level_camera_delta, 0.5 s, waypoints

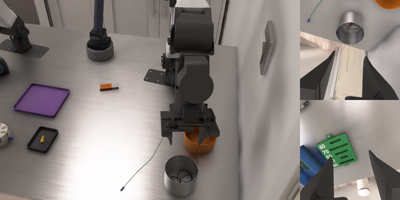R -587 574 691, -1 100 -4, 93 0 -36, 75. L 81 552 447, 1 92 -38, 100 -1 -1, 60. Camera 701, 0 69 72, 100 0 0

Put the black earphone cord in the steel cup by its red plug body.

R500500500 L500487505500500500500
